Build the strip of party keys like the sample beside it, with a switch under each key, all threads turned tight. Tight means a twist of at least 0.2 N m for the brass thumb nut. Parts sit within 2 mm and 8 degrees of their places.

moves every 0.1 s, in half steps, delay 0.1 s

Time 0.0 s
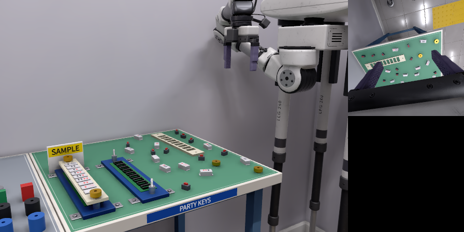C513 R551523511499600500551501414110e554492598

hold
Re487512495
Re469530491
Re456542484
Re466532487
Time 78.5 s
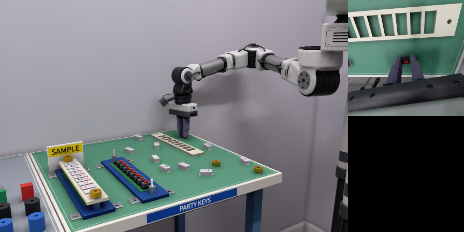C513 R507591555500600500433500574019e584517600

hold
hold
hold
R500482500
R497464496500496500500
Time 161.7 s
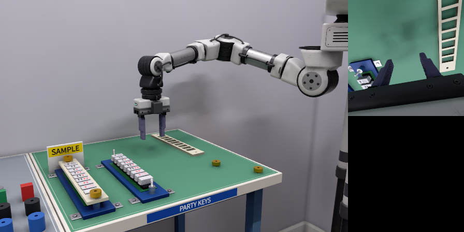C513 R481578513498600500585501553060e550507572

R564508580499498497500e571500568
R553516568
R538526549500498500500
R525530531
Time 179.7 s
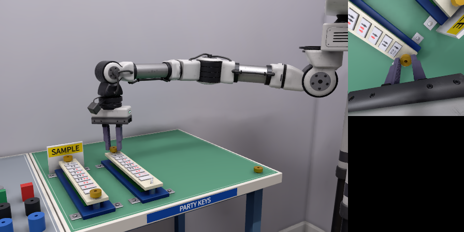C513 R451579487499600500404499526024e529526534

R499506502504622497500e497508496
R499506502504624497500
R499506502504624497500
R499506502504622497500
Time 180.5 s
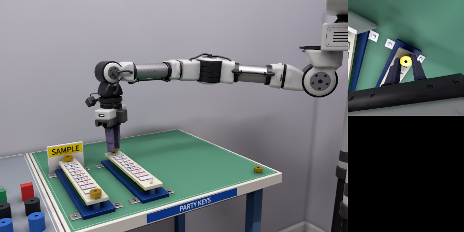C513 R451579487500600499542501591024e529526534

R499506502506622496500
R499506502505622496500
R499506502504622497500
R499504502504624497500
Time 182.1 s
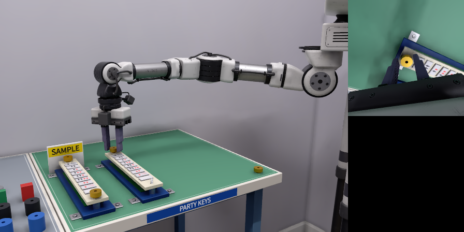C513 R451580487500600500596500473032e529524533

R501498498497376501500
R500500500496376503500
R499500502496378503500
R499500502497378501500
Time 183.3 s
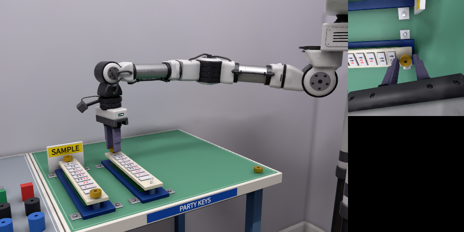C513 R451580487500600500427500568032e529526534

R500500500497378501500
R500500500497376501500
R500500500497376501500
R500500500497378501500
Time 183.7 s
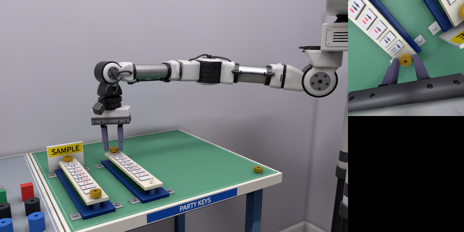C513 R451580487500600500401500486032e529526534

R500500500497378501500
R500500500497376501500
R500500500497376501500
R500500500497378501500
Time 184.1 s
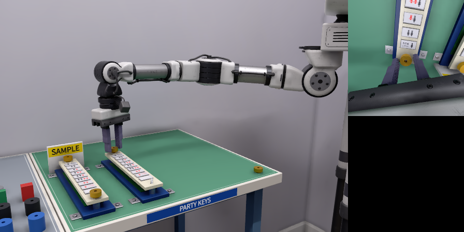C513 R451579487500600500448500415032e529526533

R500500500497378501500
R500500500497384501468
R500500500497426501500
R500500500498470499500
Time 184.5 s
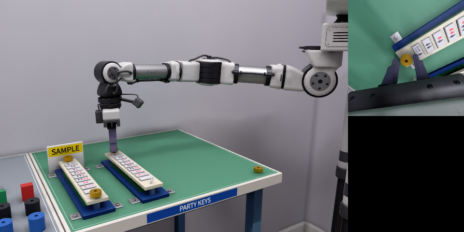C513 R451579487500600500528500404032e529527533

hold
R500500500500500500500
hold
R499500502500510500500
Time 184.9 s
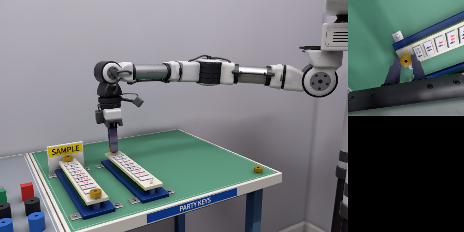C513 R451579487500600500533500406024e529527533

R499500502503550499500
R499500502503594499500
R499500502503618499500
R499500502505624498500
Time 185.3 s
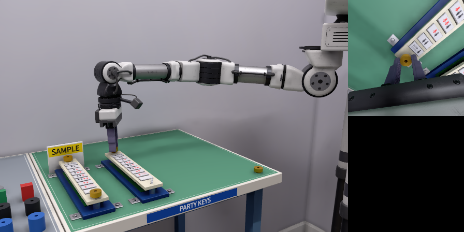C513 R451579487500600499489499401024e529527533

R499500502505624498500
R499500502505624498500
R499500502505622498500
R500500500504622497500
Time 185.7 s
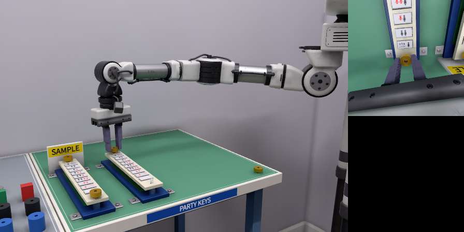C513 R451579487500600500416500446024e529526534

R500500500504624497500e499504497
R500500500504624497500
R498500499504624497500
R498500499504622497500
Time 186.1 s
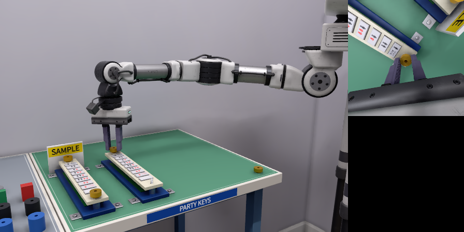C513 R451580487500600500405500531024e529526534

R497500501504622497500
R497500501503624499500
R497502501503624499500
R497502501504624500500
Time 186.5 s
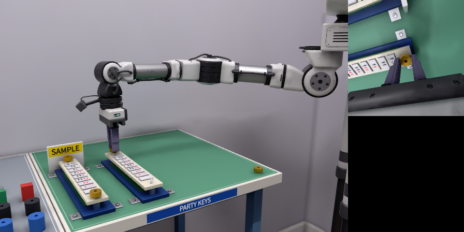C513 R451580487500600500464500593024e529526533

R497502501505624498500
R497500501505624498500
R497500501505622498500
R497500501505622498500
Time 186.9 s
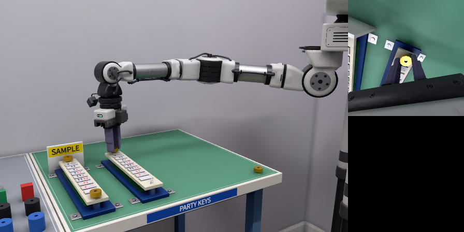C513 R451580487500600499549500587024e529525533

R499500502505624498500
R499500502505624498500
R499500502505624498500
R499500502504624497500e499502497
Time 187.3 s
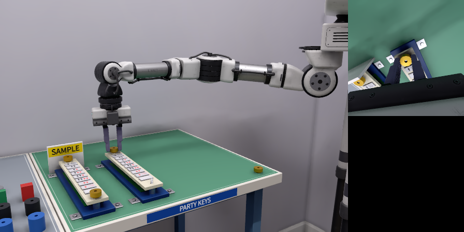C513 R451580487500600500599500517024e529524534

R499500502504624497500
R499500502504614497500
R499500502502574496500
R499500502501530498500
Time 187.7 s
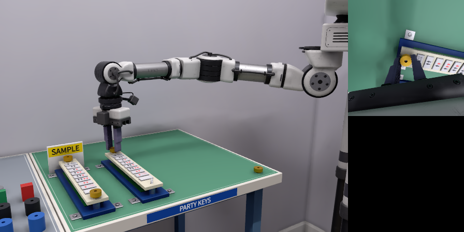C513 R451580487499600500579500439024e529524534

hold
hold
R499500502500498500510
R499500502500498500508
hold
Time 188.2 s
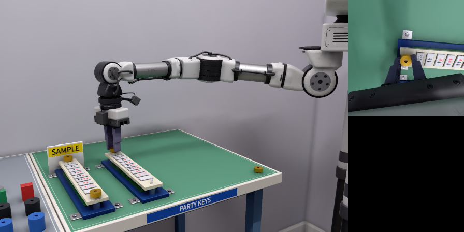C513 R451580487500600500575500434024e529524533

hold
R501500498500492500500
R501500498500450500500
R501500498497406501500
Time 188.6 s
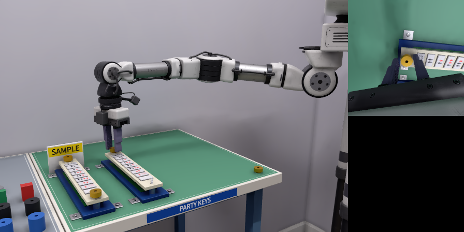C513 R451580487500600500579500438032e529524533

R500500500497382501500
R500500500497378501500
R500500500497376501500
R500500500497376501500
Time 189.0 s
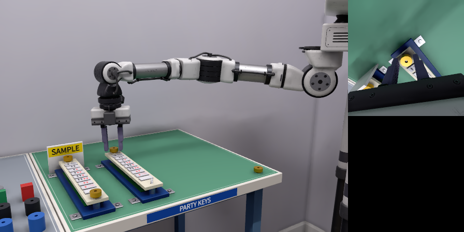C513 R451580487500600500599500517032e529524533

R500500500496376503500
R500500500496378503500
R500500500497378501500
R500500500497376501500
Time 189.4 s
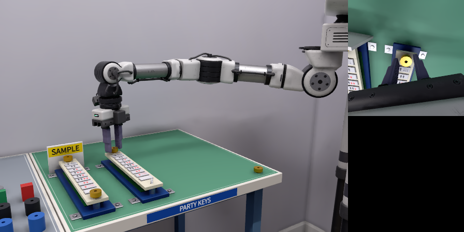C513 R451580487500600500549500587032e529525534

R500500500497376501500
R499500502496378503500
R500500500496378503500
R500500500497376501500
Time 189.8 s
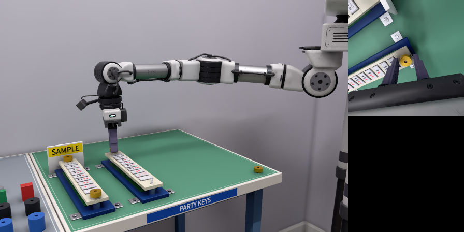C513 R451580487500600500464500593032e529526533

R500500500497376501500
R500500500497378501500
R500500500497378501500
R500500500497376501500
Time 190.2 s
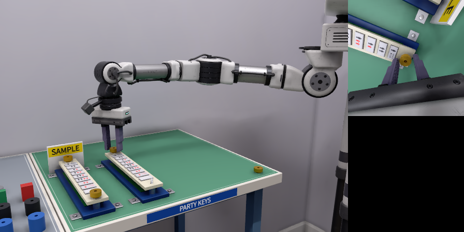C513 R451580487500600501405500531032e529526533

R500500500496376500500
R500500500496378500500
R500500500496378503500
R500500500496376503500
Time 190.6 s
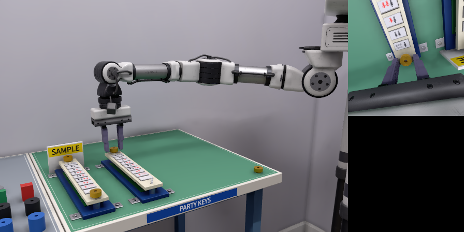C513 R451580487500600500416500446032e529527533

R500500500497376501500
R500502500497376501500
R500502500497378501500
R500500500497386501468
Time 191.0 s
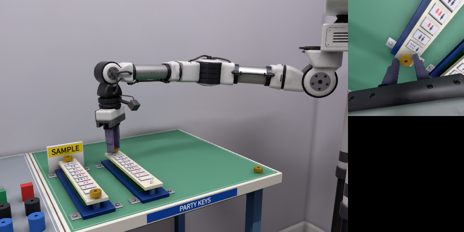C513 R451580487500600500489500401032e529527533

R500498500497426501500
R500500500499470502500
hold
hold
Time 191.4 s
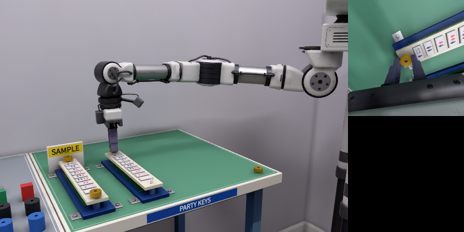C513 R451580487500600500533500406024e529527533

hold
R499500502501508498500
R499500502501550498500
R499500502503594499500
R499500502504618497500
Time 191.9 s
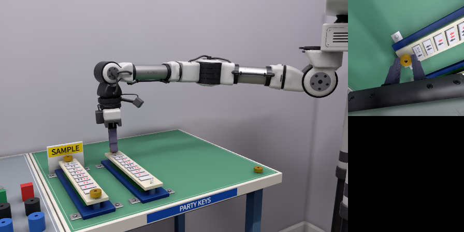C513 R451580487500600500520500402024e529527533

R499500502505624498500
R499500502505624498500
R499500502505622498500
R500500500505622498500
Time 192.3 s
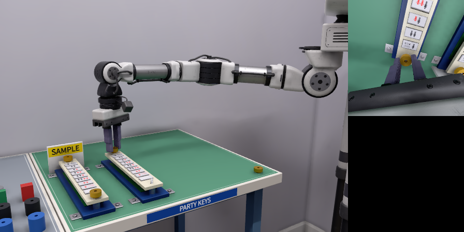C513 R451580487500600499438500421024e529527534

R500500500505624498500
R500500500504624497500
R500500500504622497500
R500500500504622497500e501502498
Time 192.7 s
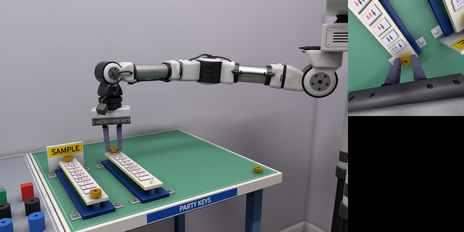C513 R451580487500600500400500498024e529526534

R498500499504624497500
R498500499503624499500
R498500499503624499500
R497500501503622499500
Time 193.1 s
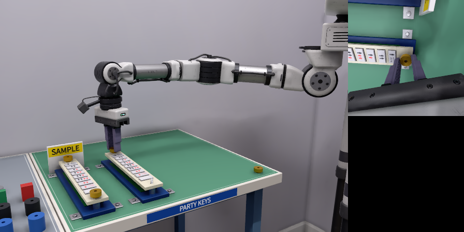C513 R451580487500600500435500576024e529526533

R497502501504622497500
R497502501505624498500
R497502501505624498500
R497500501504622500500
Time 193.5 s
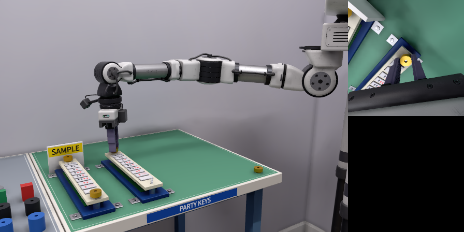C513 R451580487501600500518500598024e529525533

R497500501504622500500
R499500502505624498500
R499500502505624498500
R499500502504624497500e497506496
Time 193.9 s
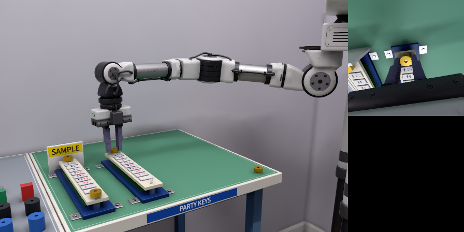C513 R451580487500600499587501549024e529524534

R499500502504624497500
R499500502504624497500
R499500502504614497500
R499500502502574496500
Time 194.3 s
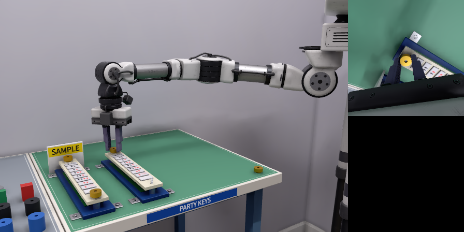C513 R451580487499600500593501463024e529525534

hold
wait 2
R499500502500500500510
R499500502500500500508
hold
